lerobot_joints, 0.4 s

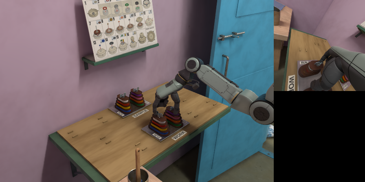R joints -20 15 98 26 -85 -42, 551 287 123, 0 1 -100, 39 92 1, 50, tips 19 9 149, 19 104 150, 8 53 89, -13 49 79. Torso joints 778. Base. Camera -330 842 777, 81 -37 -46, -43 -90 -2
{"j1.pos": -20.5, "j2.pos": 14.6, "j3.pos": 97.6, "j4.pos": 26.2, "j5.pos": -84.9, "j6.pos": -42.2, "grip.pos": 44, "thumb_x.pos": 19.4, "thumb_y.pos": 8.8, "thumb_z.pos": 148.8, "index_x.pos": 19.2, "index_y.pos": 103.7, "index_z.pos": 149.8, "middle_x.pos": 8.2, "middle_y.pos": 52.7, "middle_z.pos": 89.4, "ring_x.pos": -13.5, "ring_y.pos": 48.7, "ring_z.pos": 79.2, "t1.pos": 778.2, "forward.pos": 0.0, "left.pos": 0.0, "turn_left.pos": 0.0}

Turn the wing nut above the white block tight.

{"j1.pos": -16.9, "j2.pos": 12.6, "j3.pos": 100.5, "j4.pos": 27.3, "j5.pos": -87.3, "j6.pos": -45.0, "grip.pos": 44, "thumb_x.pos": 19.4, "thumb_y.pos": 9.1, "thumb_z.pos": 148.7, "index_x.pos": 19.3, "index_y.pos": 103.7, "index_z.pos": 149.8, "middle_x.pos": 8.2, "middle_y.pos": 52.7, "middle_z.pos": 89.0, "ring_x.pos": -13.5, "ring_y.pos": 48.7, "ring_z.pos": 79.4, "t1.pos": 778.2, "forward.pos": 0.1, "left.pos": 0.0, "turn_left.pos": 0.0}
